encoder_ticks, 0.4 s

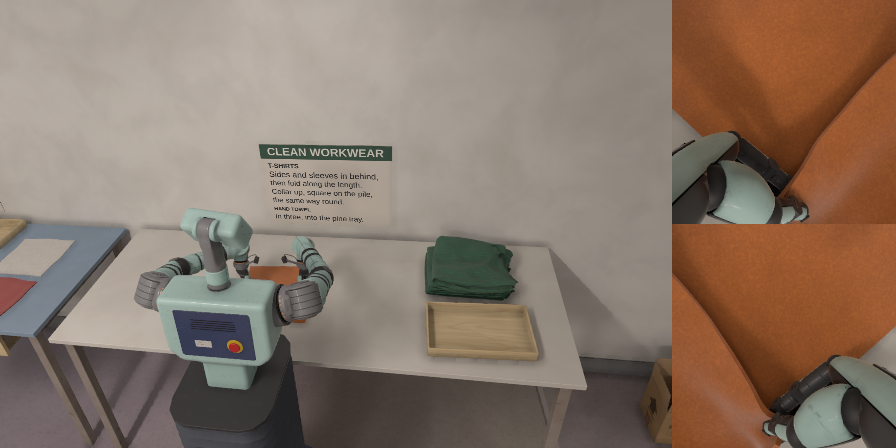R joints 64 12 -42 40 97 -123 66, 492 -103 43, -80 -10 -59, 59 7 -81, 0, tips 15 38 104, 19 44 106, 4 38 105. L joints 62 28 -59 58 113 -114 78, 471 138 42, -81 -4 -59, -59 -3 81, 0, tips 13 -31 105, 18 -43 106, 3 -41 106. Torso joints 293. Base. Camera -1069 -582 1449, 82 17 -55, 16 -99 -6
2774,2189,1573,2501,3148,650,2797,0,15,38,104,19,44,106,4,38,105,2753,2367,1381,2706,3330,751,2933,0,13,-31,105,18,-43,106,3,-41,106,293,0,0,2048

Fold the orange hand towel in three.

2803,2162,1572,2413,3112,705,2727,0,19,75,78,14,14,88,4,26,96,2757,2352,1386,2668,3309,766,2902,0,20,-75,77,13,-14,88,4,-26,96,293,0,0,2048
